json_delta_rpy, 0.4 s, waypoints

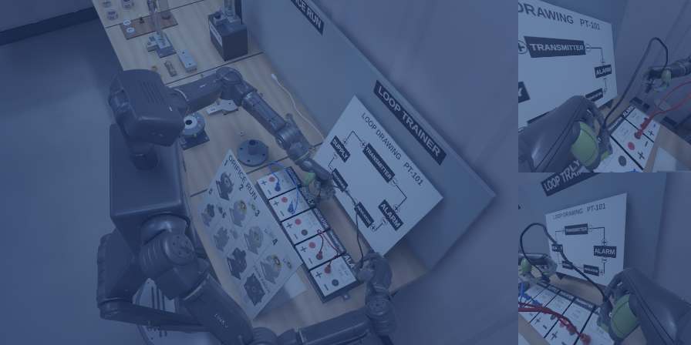R 540 -236 162, -30 68 -67, 91 41 1, 1, tips 16 35 106, 19 58 107, 7 45 62, -10 43 55, -22 42 51. L 486 -17 150, -19 -72 -67, -97 25 0, 3, tips 16 -34 106, 18 -57 108, 6 -45 63, -11 -43 56, -22 -42 51. Base. Camera 175 -644 1294, 11 56 -82, 98 -20 -1

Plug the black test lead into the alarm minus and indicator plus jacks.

{"right": {"position": {"x": -37.6, "y": -2.8, "z": -54.6}, "rotation": {"roll": -0.4, "pitch": 0.2, "yaw": 0.0}, "grip": 0.00, "thumb": {"thumb_x": 1.4, "thumb_y": 10.7, "thumb_z": -4.4}, "index": {"index_x": 2.3, "index_y": -12.0, "index_z": -7.4}, "middle": {"middle_x": 0.0, "middle_y": -0.1, "middle_z": 0.0}, "ring": {"ring_x": -0.2, "ring_y": -0.6, "ring_z": 0.5}, "little": {"little_x": -0.2, "little_y": -0.1, "little_z": 0.4}}, "left": {"position": {"x": -42.1, "y": -7.3, "z": -44.6}, "rotation": {"roll": 0.0, "pitch": 0.0, "yaw": -1.1}, "grip": 0.00, "thumb": {"thumb_x": 1.9, "thumb_y": -10.5, "thumb_z": -5.5}, "index": {"index_x": 3.0, "index_y": 13.0, "index_z": -8.0}, "middle": {"middle_x": 0.0, "middle_y": 0.0, "middle_z": 0.1}, "ring": {"ring_x": -0.2, "ring_y": -0.2, "ring_z": -0.3}, "little": {"little_x": 0.5, "little_y": 0.1, "little_z": 0.3}}, "base": {"forward": -0.1, "left": 0.1, "turn_left": 0.0}}
